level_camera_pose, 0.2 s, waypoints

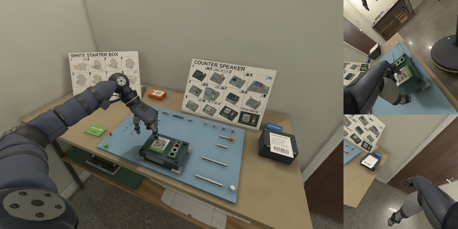R 500 247 125, 0 100 0, 54 0 84, 96, tips 15 -12 123, 21 106 124, 4 106 125, -13 107 122, -28 104 102. L -98 451 468, 0 100 0, -91 0 42, 46, tips 16 -5 125, 15 -90 127, 6 -43 74, -10 -40 66, -21 -39 59. Base. Head 33 37. Camera 559, 0 60 80, 100 0 0
R625562281500600500554500584096t500500500i500500500m500500500r500500500l500500500 L475613367500600500409500542046t500500500i500500500m500500500r500500500l500500500 B500500500 E500500

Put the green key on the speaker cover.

L463613368500600500409500542035t500490499i500506499 E499500
